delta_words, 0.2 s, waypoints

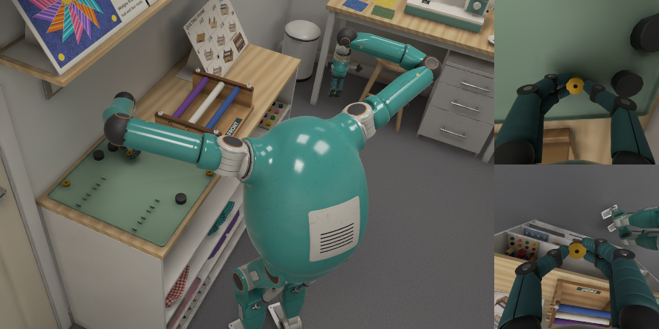R 430 1186 1639, 0 100 0, -5 0 -100, 18, tips 0 -19 145, 12 15 146, -12 17 147. L -326 1379 1435, 0 100 -1, -85 0 53, 17, tips 0 18 145, 12 -17 147, -12 -16 146. Base. Camera 1403, 6 70 71, 100 -8 0

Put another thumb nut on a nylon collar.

R left 15 down 1 away 5 ccw 11 close 15t500513495i500493498m500489496 L right 3 up 33 away 4 ccw 3 close 15t500487495i500510496m500510497 B500500500
